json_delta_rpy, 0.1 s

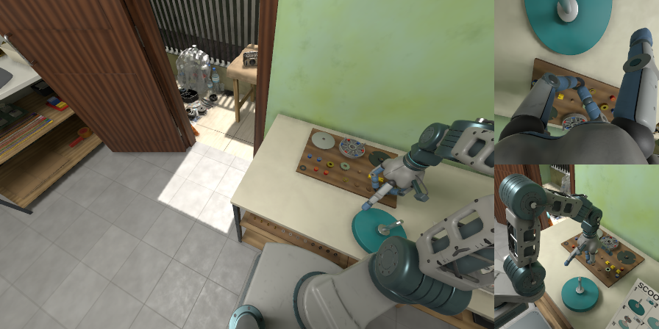R 487 -116 933, 1 0 -100, 41 91 0, 8, tips 0 -12 158, 112 0 148, 0 15 158, -112 0 148. Base. Camera 5 193 1542, 51 23 -83, 41 -91 0

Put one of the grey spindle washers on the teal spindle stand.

{"arm": {"position": {"x": -20.7, "y": -11.0, "z": 9.4}, "grip": 0.00}}
